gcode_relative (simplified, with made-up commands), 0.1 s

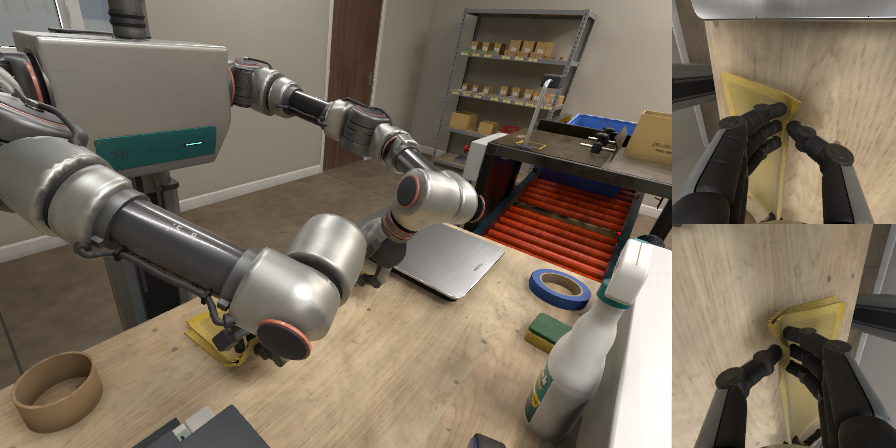R 601 -100 44, -49 -2 -87, -87 -4 50, 4, tips 0 -11 145, 23 8 147, 0 11 147, -23 7 147. L 589 140 43, -48 -3 -88, 88 5 -48, 4, tips 0 12 146, 23 -6 147, 0 -10 148, -23 -8 146. Camera 912 -320 445, -56 68 -46, 74 67 8

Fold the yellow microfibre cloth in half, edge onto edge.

T1 G91 G1 X4.7 Y0.2 Z-3.5 A0.0 B0.6 C-0.2 S0.0
T2 G91 G1 X5.2 Y0.6 Z-2.2 A-0.4 B1.2 C0.0 S0.0
